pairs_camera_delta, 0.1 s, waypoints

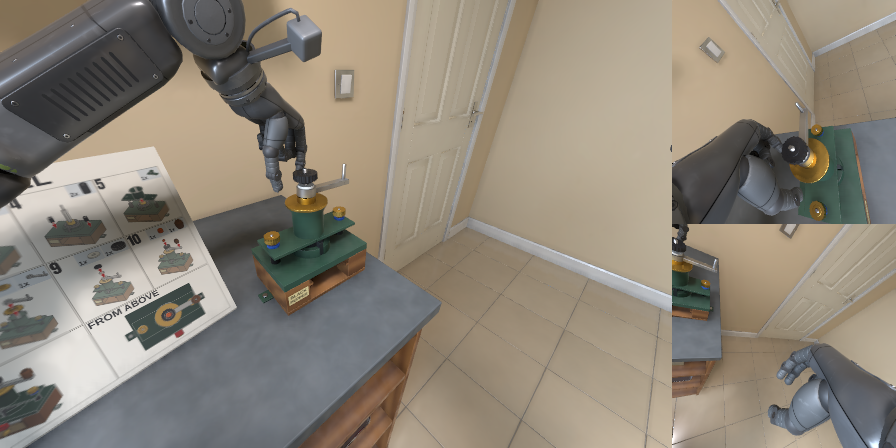R 321 -45 192, 0 86 52, -1 -52 86, 36, tips 15 21 124, 23 72 125, 6 72 126, -10 40 66, -21 39 60. L -78 -80 402, 0 85 52, -35 49 -80, 35, tips 15 -13 124, 15 -82 125, 6 -44 74, -10 -40 66, -22 -39 59. Base. Head 0 17. Camera 364, 0 -85 -52

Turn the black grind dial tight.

R: position x=+0 y=+0 z=-2 rotation rx=+0.2 ry=+0.0 rz=+0.0 grip=-1 thumb thumb_x=+0 thumb_y=+0 thumb_z=+0 ring ring_x=+0 ring_y=+0 ring_z=-1 little little_x=+1 little_y=+0 little_z=+0 | L: position x=+25 y=+4 z=-10 rotation rx=+0.7 ry=-0.9 rz=+1.4 thumb thumb_x=+0 thumb_y=+0 thumb_z=+0 index index_x=+1 index_y=+1 index_z=+0 middle middle_x=+0 middle_y=+0 middle_z=+0 ring ring_x=+0 ring_y=+0 ring_z=-1 little little_x=+1 little_y=+0 little_z=-1 | base forward=+0 left=+0 turn_left=+0.0 | head pan=+0.1 tilt=+0.2
